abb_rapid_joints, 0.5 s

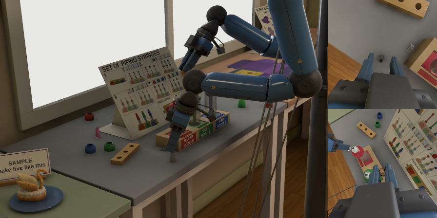R joints -18 -19 141 17 -87 -24, 375 -52 1092, 44 45 -77, 72 -70 0, 16. L joints 4 -24 120 0 -75 0, 359 234 917, 34 2 -94, 6 -100 0, 40. Torso joints 817. Base. Camera -10 1684 1554, 25 -91 -33, -97 -25 -3
T_ROB_R: MoveAbsJ [-17.6,-18.8,141.2,17.5,-86.8,-23.6], vmax, fine, tool0;
T_ROB_R: g_MoveTo 15.9;
T_ROB_L: MoveAbsJ [3.5,-24.3,119.6,-0.2,-75.3,0.0], vmax, fine, tool0;
T_ROB_L: g_MoveTo 40.2;
Set_torso [816.9];
Set_base [0.0,0.0,0.0];

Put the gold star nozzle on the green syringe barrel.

T_ROB_R: MoveAbsJ [-31.7,-24.4,139.6,10.0,-76.9,-13.7], vmax, fine, tool0;
T_ROB_R: g_MoveTo 0.0;
T_ROB_L: MoveAbsJ [3.6,-24.4,119.6,-0.1,-75.3,-0.1], vmax, fine, tool0;
Set_base [0.2,-0.1,0.0];
